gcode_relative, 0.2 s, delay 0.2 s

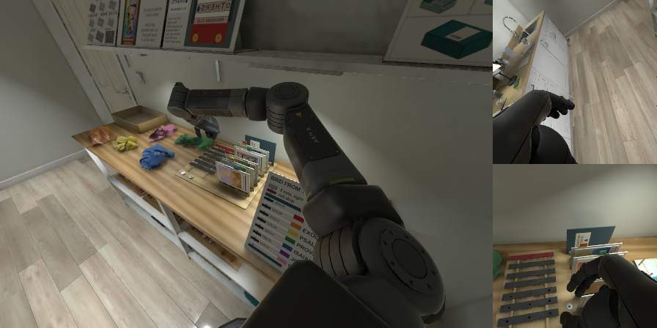R 622 -358 281, 49 2 -87, -21 -97 -15, 28, tips 15 26 124, 23 68 125, 6 68 125, -10 40 66, -22 39 60. L 275 380 344, 0 0 -100, -87 -50 -1, 96, tips 15 12 123, 21 -106 124, 4 -106 125, -13 -107 122, -28 -104 102. Base. Head -43 39. Camera 46 -60 618, 57 -53 -62, -68 -73 0

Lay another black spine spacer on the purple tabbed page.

T1 G91 G1 X0.3 Y0.4 Z0.0 A0.0 B0.0 C0.0 S27.7
T2 G91 G1 X0.3 Y0.4 Z-0.2
M100 (base) 45.2 10.7 1.1
